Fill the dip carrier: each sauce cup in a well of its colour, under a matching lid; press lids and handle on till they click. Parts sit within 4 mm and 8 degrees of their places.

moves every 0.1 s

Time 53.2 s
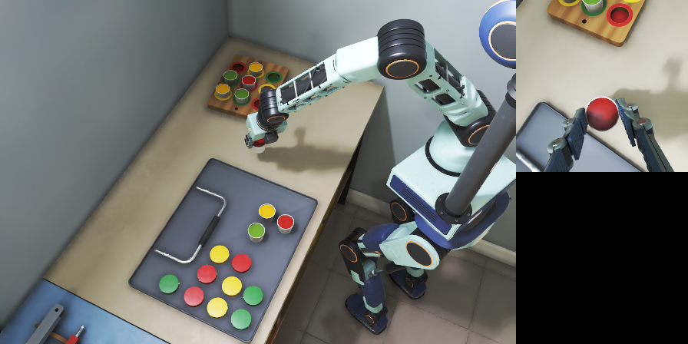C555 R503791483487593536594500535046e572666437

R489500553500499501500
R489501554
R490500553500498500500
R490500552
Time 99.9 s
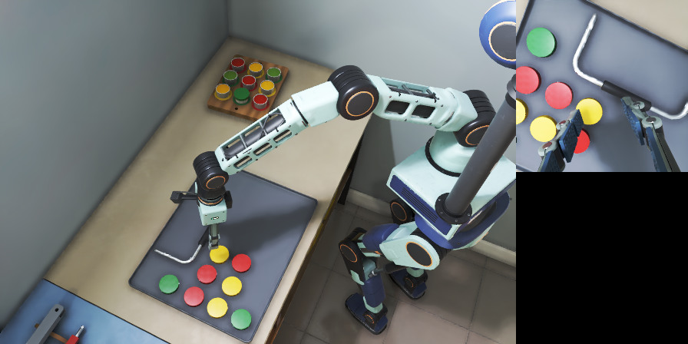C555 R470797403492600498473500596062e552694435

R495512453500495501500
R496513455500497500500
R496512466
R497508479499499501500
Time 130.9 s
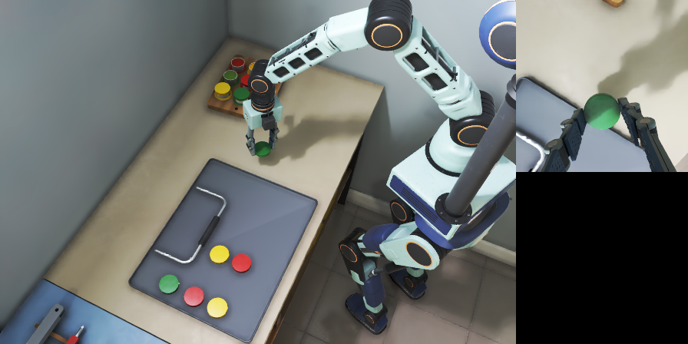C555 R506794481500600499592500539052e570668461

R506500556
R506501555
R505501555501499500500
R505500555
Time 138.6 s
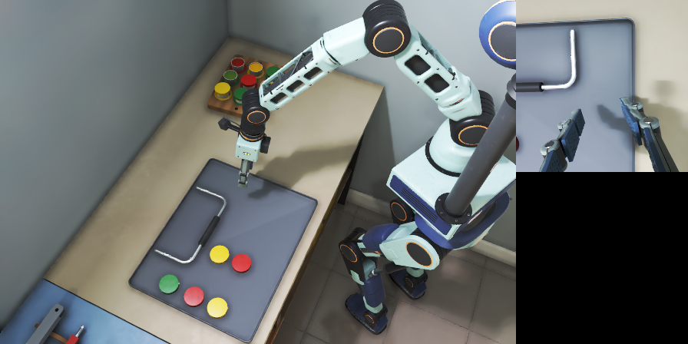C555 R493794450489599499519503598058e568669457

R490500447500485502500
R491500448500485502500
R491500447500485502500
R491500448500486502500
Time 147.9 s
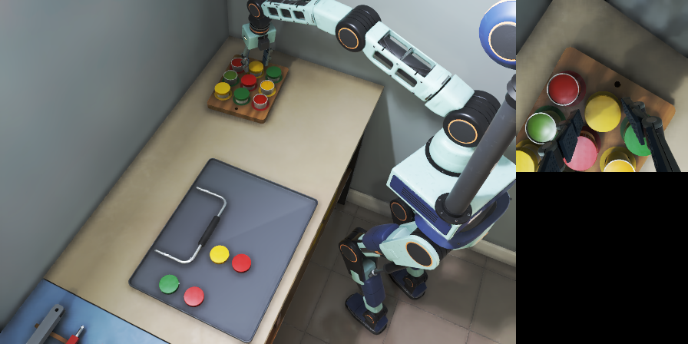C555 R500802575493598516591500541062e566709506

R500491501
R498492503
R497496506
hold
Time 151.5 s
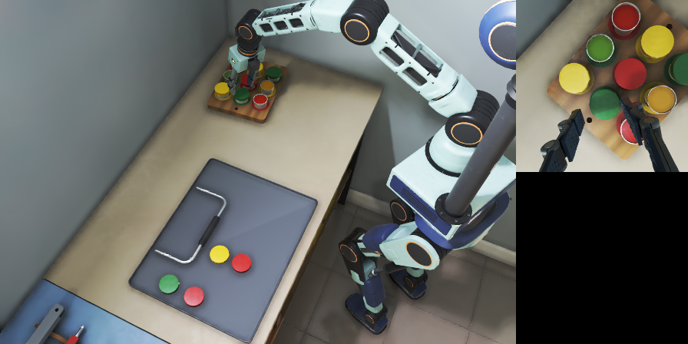C555 R488794538486598515581502558058e564686486

R487500449501486502500
R487500450501485502500
R486500449500485502500
R486500450500486502500
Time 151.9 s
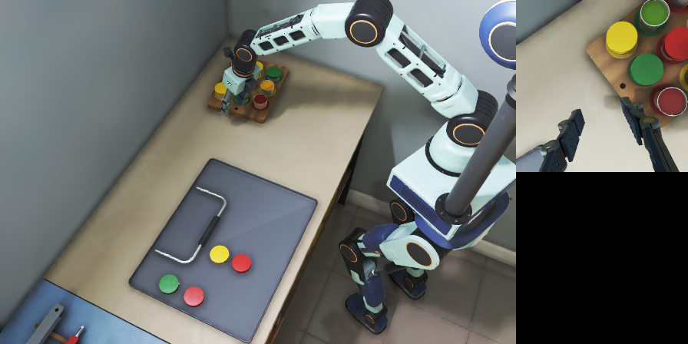C555 R483794518481597514568503573058e564680477

R487500450500486503500
R487500450500485503500
R487499450501485502500
R486500450501486502500
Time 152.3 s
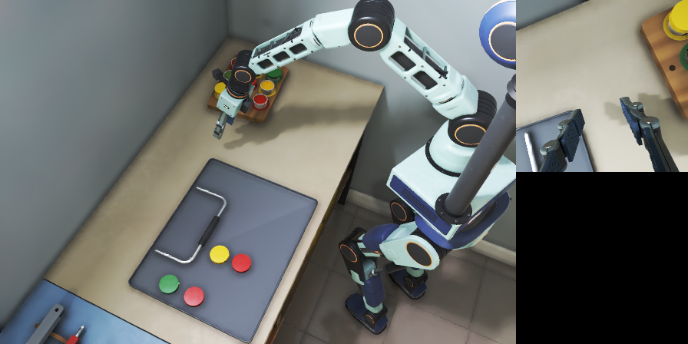C555 R476794494474596509548505588058e564677470

R486500448500486503500
R487501450500485503500
R487500449501485502500
R486500450501486502500
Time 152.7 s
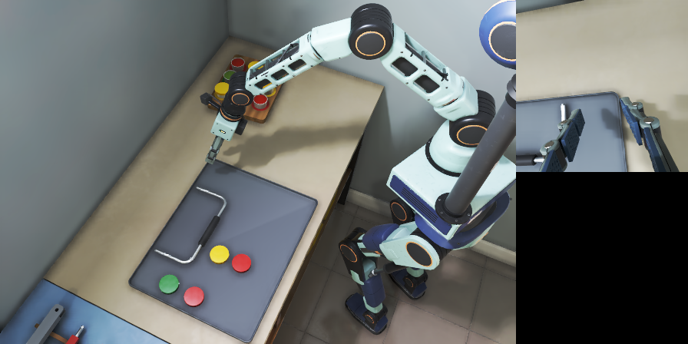C555 R469794471469595504527505596058e562677463

R486500449500485503500
R487501450500485503500
R486500450501486503500
R486500450501486502500
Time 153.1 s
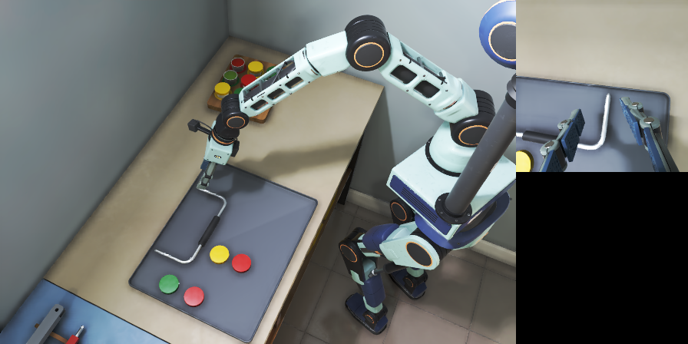C555 R463794449465594498505504600058e559680456

R487500449500485502500
R486500450500485503500
R486500450500486503500
R486500449501486503500
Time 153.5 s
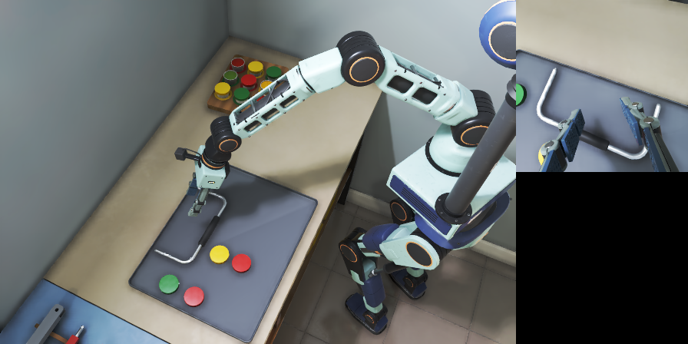C555 R457794430463593492485503599058e555685450

R486500450501487503500
R487501450500489502500
R487503450500490502500
R487507449500492502500
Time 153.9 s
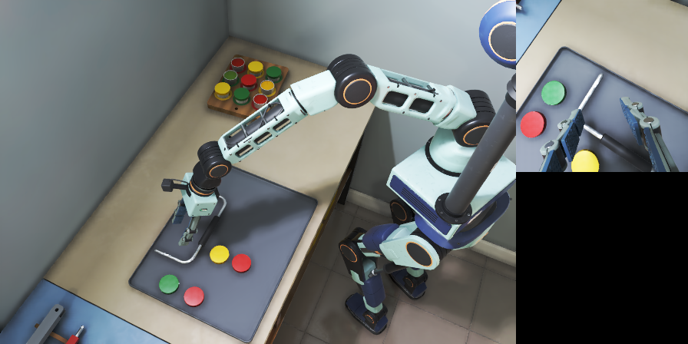C555 R450795405463592485465501594058e551694441

R487510450500494502500
R487512452
R488513457500499501500
R491511466
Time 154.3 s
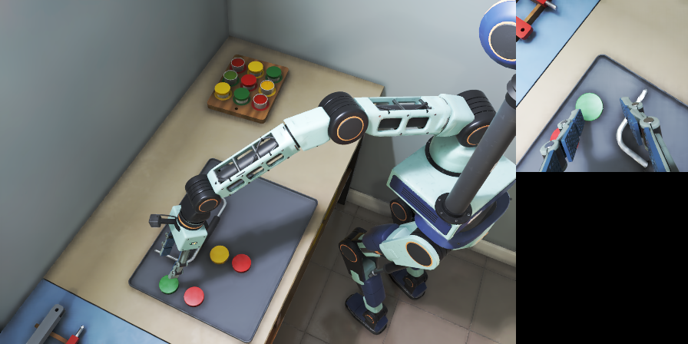C555 R444800384463591483460500592058e548711427

R494507479
R497503490
R499501497
hold
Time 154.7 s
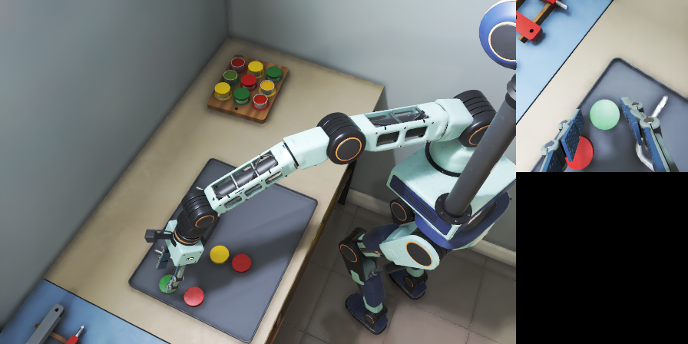C555 R442802378462591483460500592058e547718423

hold
R499506500
R499513500
R499519500
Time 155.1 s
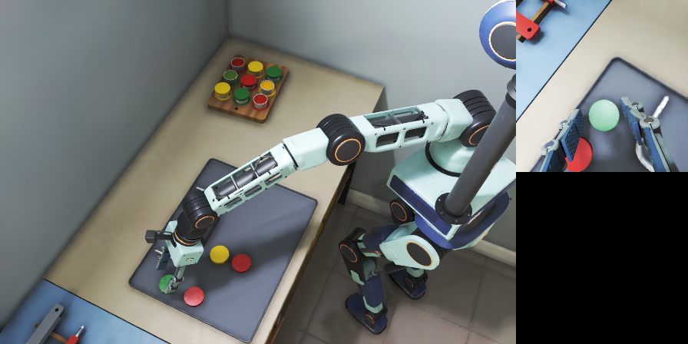C555 R442804378462591483460500592058e547720423

R499519500
R500516500
R500511500500499500500
R500505500
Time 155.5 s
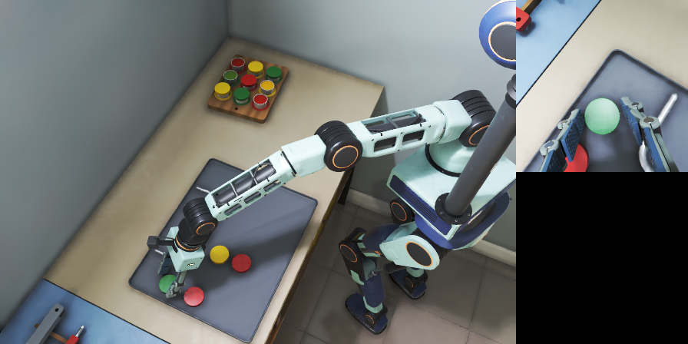C555 R442811378462591483459500591058e547725422

R500502500
hold
R500500500500500500491
hold
hold
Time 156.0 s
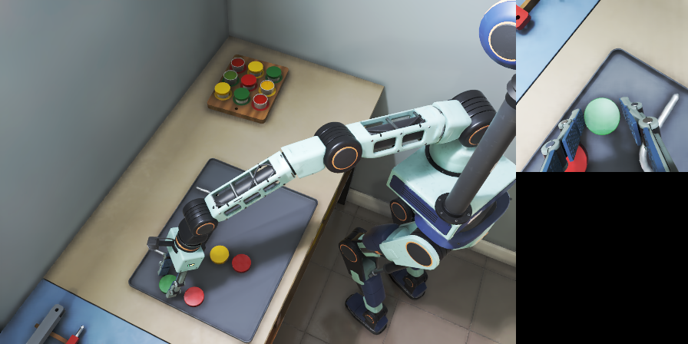C555 R442811378462591483459500591053e547725422

hold
hold
hold
R500488500
R500476502
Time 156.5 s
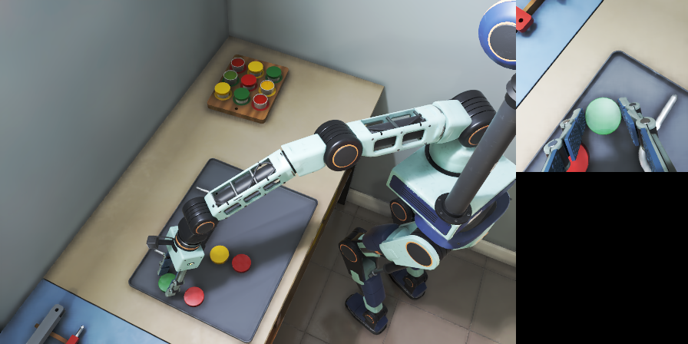C555 R442808378462591483459500591052e547724423

R502466514500501500500
R505465527
R507473540500503499500
R509486548500506499500
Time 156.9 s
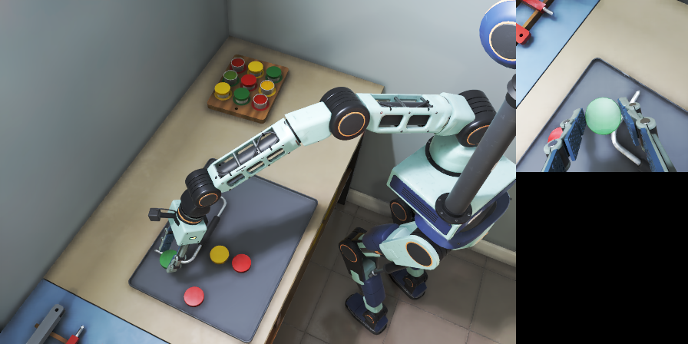C555 R445795391461591484463500593052e548706430

R509496553500508499500
R510499554500510499500
R510500554500513500500
R509500553501516500500
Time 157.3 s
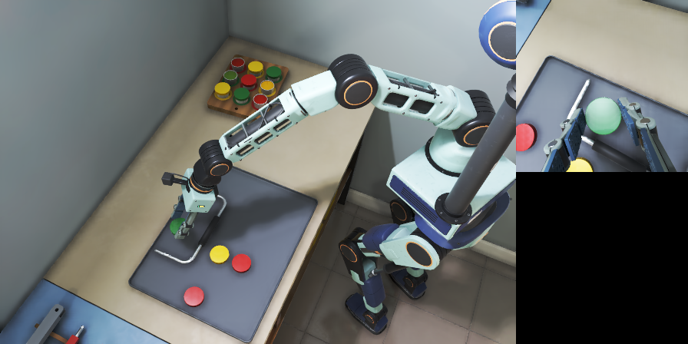C555 R449795415459591491479501598052e552692441

R509500552501516499500
R509501553500516499500
R510501553500517500500
R510500553501517500500
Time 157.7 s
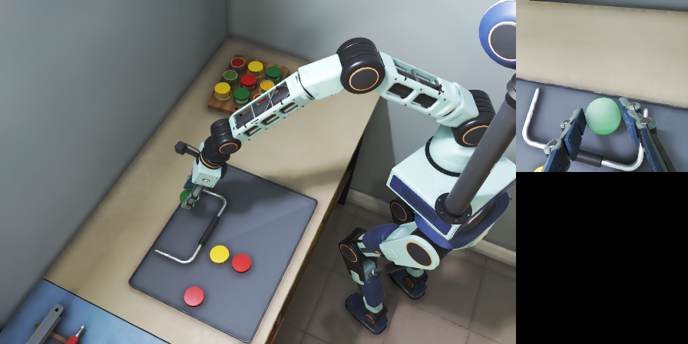C555 R454795438458591501505501600052e556685446

R509500551501516500500
R509501553500517499500
R509500554500517499500
R509500554501516500500
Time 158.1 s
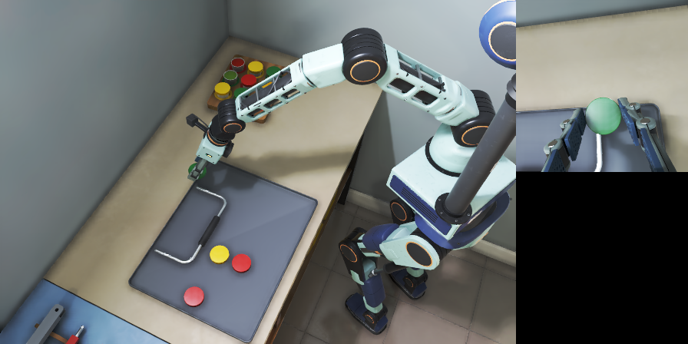C555 R458795459460591510527501596052e557682450

R510501553501516500500
R510501553500517500500
R509500553500517500500
R509500553501517500500
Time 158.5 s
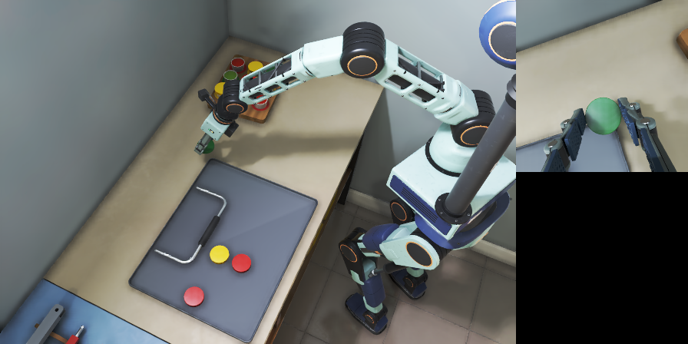C555 R463795485465591521553501585052e558682454

R509501553501517500500
R509501552500516500500
R509500553500516500500
R509500553500516500500e496510519
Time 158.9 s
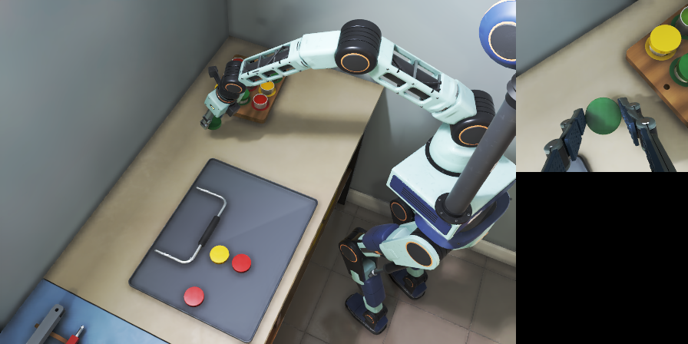C555 R467796505470591528570501571052e556685460

R509501553501516500500e495512519
R509501553501516500500
R510500554501515500500
R509500552500513500500
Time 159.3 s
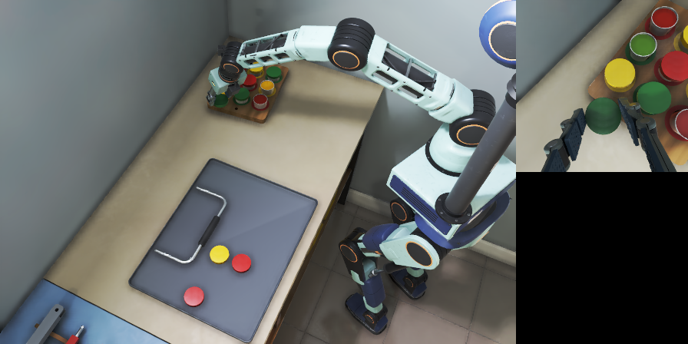C555 R472796532479591536587500550052e555691469

R509501553500510500500
R509501553501507500500
R510501552501505500500
R509500549
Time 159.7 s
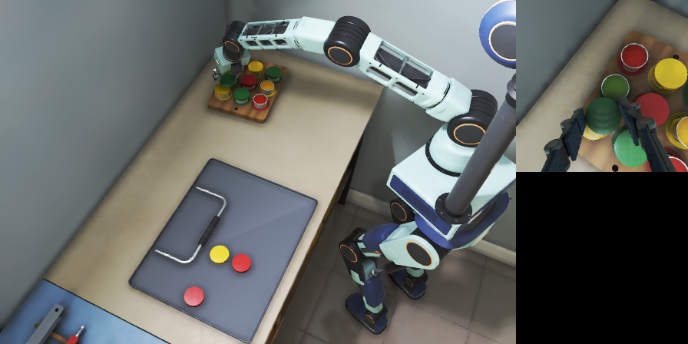C555 R477796555484591538591499541052e555699481

R506500537
R504500524500500501500
R502500512
hold
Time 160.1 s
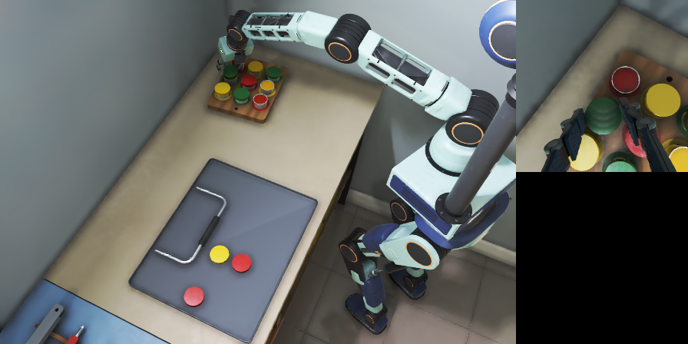C555 R478796564483591537591500541052e557704489

hold
hold
R500506501
R501513501
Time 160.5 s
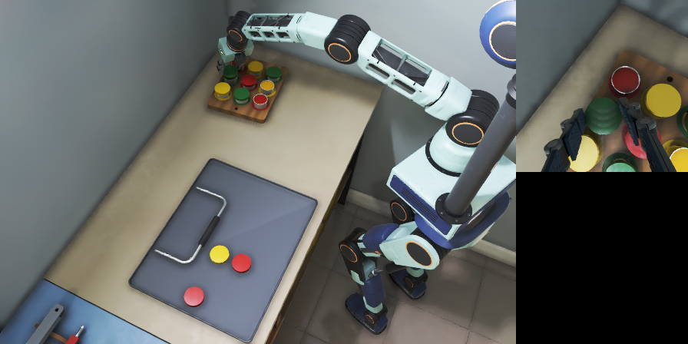C555 R478798564483591538591500541052e557704489

R501515501
R500511500500500500510
R500506500
hold
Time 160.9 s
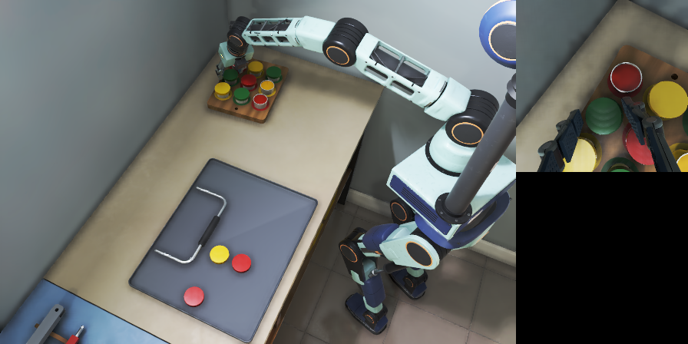C555 R478802565483591538591500541062e556707490

hold
hold
hold
R500495500
R499491500
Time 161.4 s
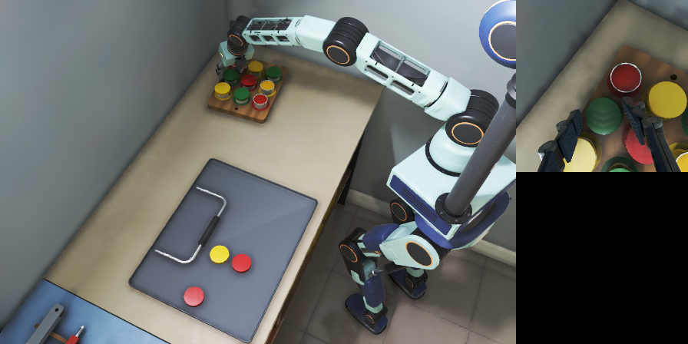C555 R478801565483591538591500541062e556706490

R499492502
R498496503
hold
hold
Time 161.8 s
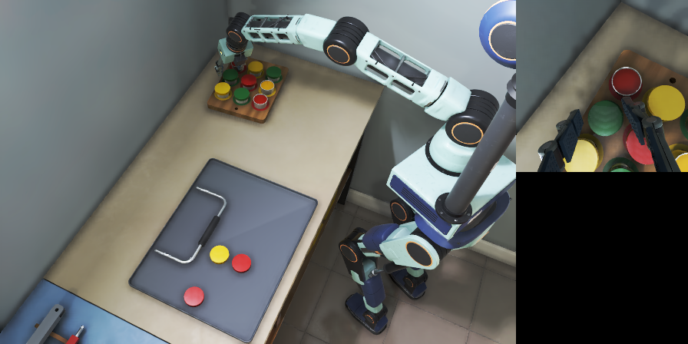C555 R478799565483591538591500541062e556707490

hold
R500500500500500500460
R500500500500500500460
R500500500500500500460
R500500500500500500460
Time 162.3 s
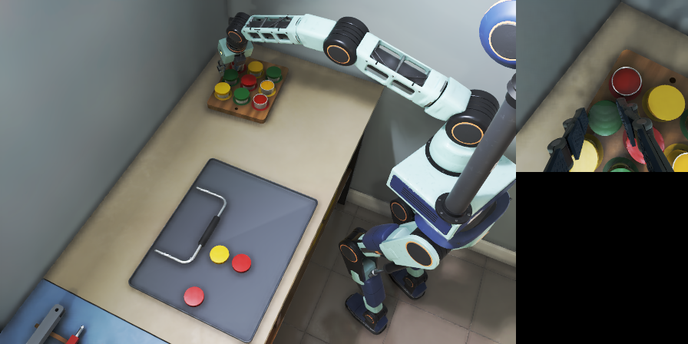C555 R478799565483591538591500541046e556707490

R500500500500500500460
hold
hold
hold
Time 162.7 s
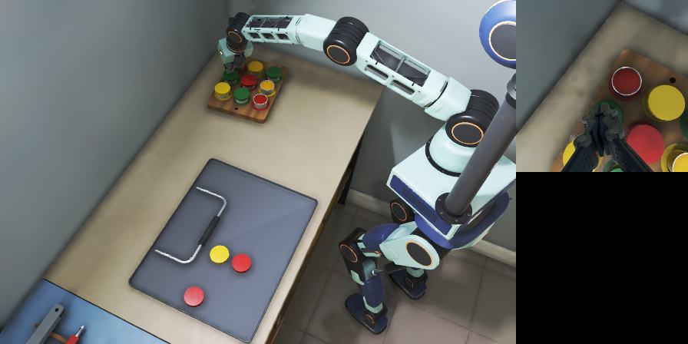C555 R478799565483591538591500541000e556707490

R500503500
R500509501
R499513502
R499514502
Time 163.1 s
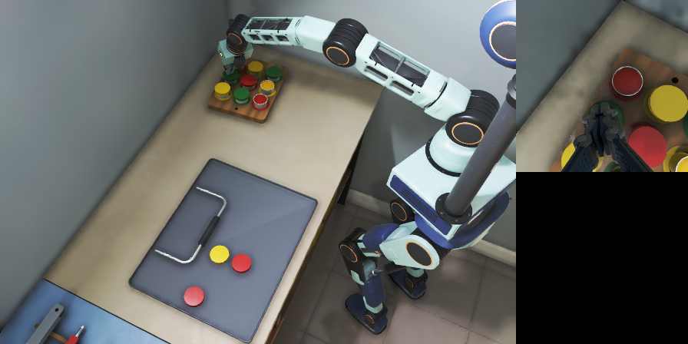C555 R478801566483591538591500541000e556708490

R500517501
R500518502
R500519502
hold
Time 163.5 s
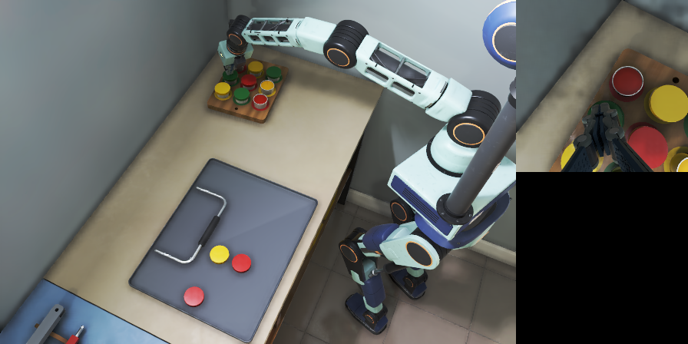C555 R478801566482591538591501541000e556710491

hold
R499507502
R499496499500500499540
R498485485500500500540
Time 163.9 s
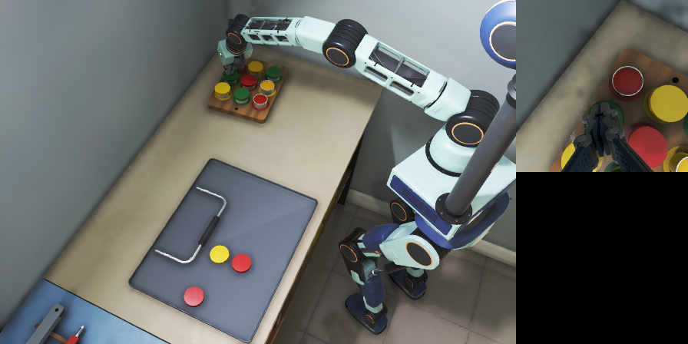C555 R478801566483591537591500541001e556708490

R497477468500499500540
R496482455500496500540
R496494450500494500534
R496500446500491500500
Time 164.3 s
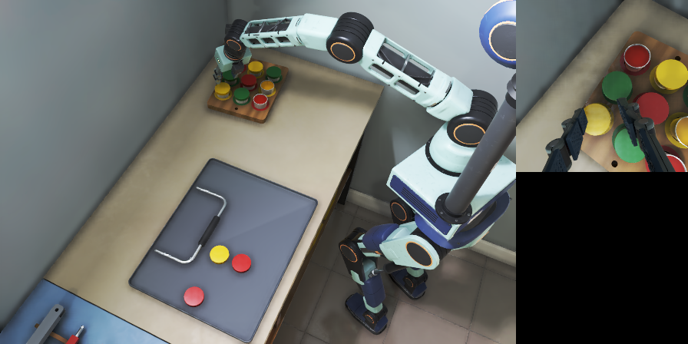C555 R476794551481591537590500545050e556695479

R496500446500489500500
R496500447500486500500
R496500448500484499500
R497500449500483499500
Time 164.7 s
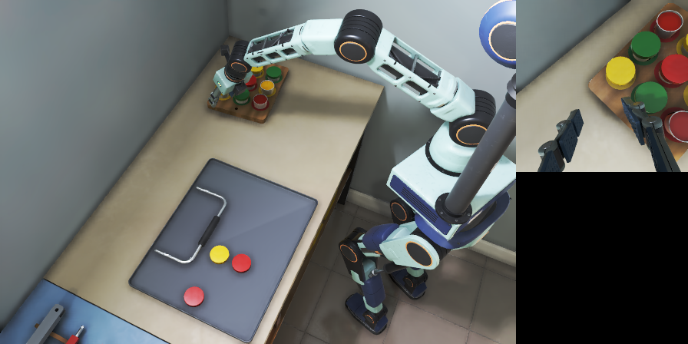C555 R474794524474591533577500563062e558684468

R496500448499483500500
R496500448499483500500
R496500448499483500500
R496500447499483500500
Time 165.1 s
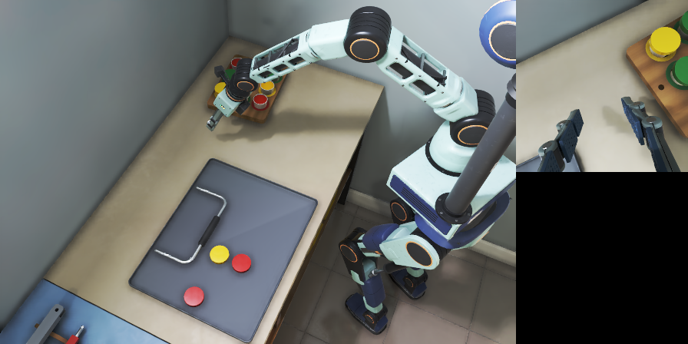C555 R472794501466591524558500581062e561678462

R496500447500482500500
R496500447500482500500
R496500448499483500500
R496500447499482499500
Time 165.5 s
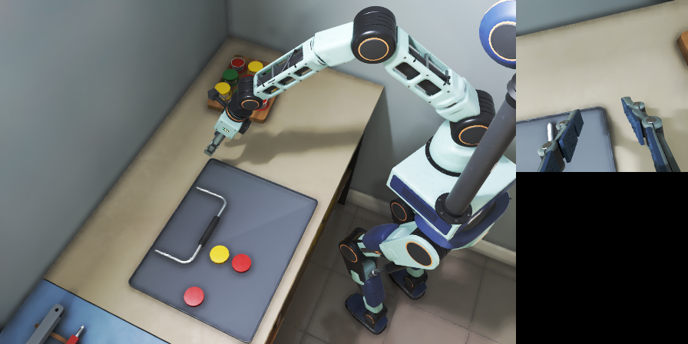C555 R470794478460591515535500594062e563675458

R496501447500482499500
R496500447500482500500
R496500447499483500500
R496500448499483500500
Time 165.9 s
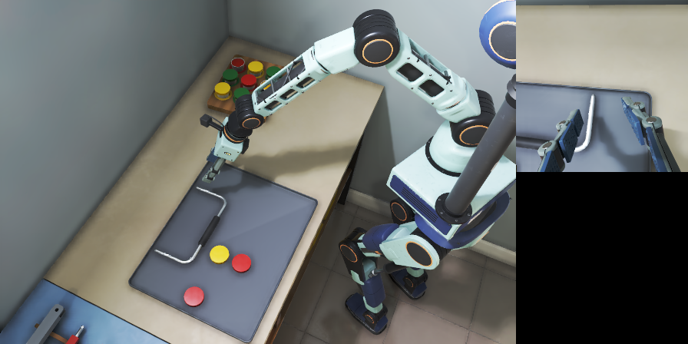C555 R468794455458591504508500600062e563674455

R496500448500482500500
R496500448500483500500
R496500448499483500500
R496500449499483500500
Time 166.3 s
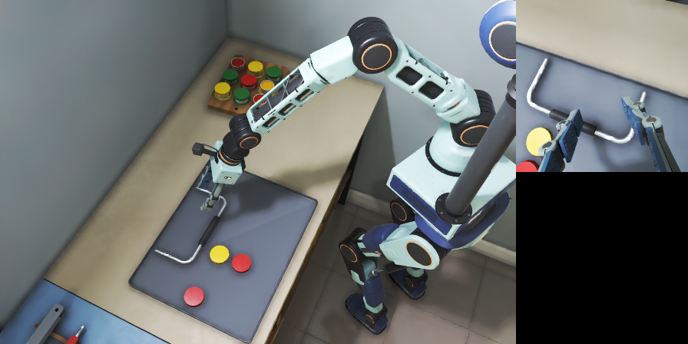C555 R465794432459591492481500598062e561677452

R496500449499483501500
R496501447499483501500
R496501448500483500500
R495501448500485500500
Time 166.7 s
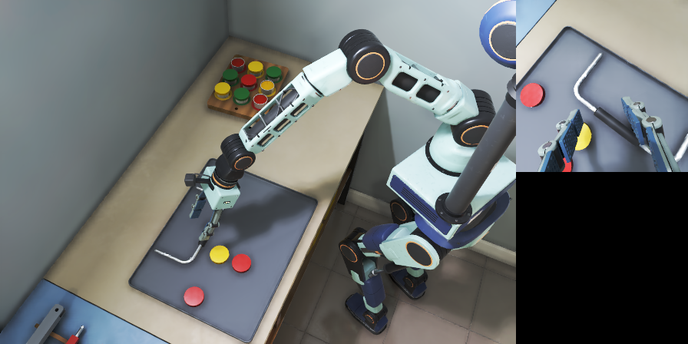C555 R463794409462591482456500590062e557683449

R496503448499488500500
R496506449499490500500
R496509448500492501500
R496513450500496501500
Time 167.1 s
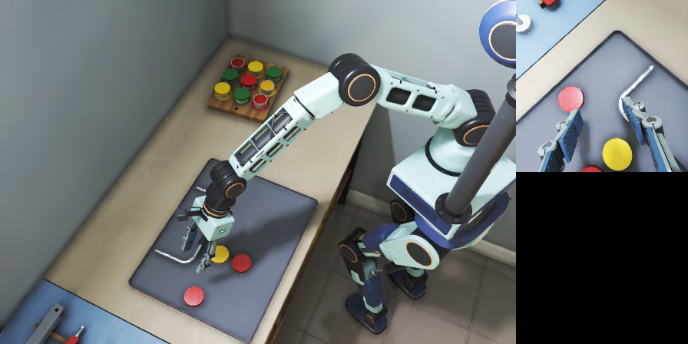C555 R461797386466591476443500582062e552692439

R497514454500498500500
R498511465
R498507478
R499503490499500501500
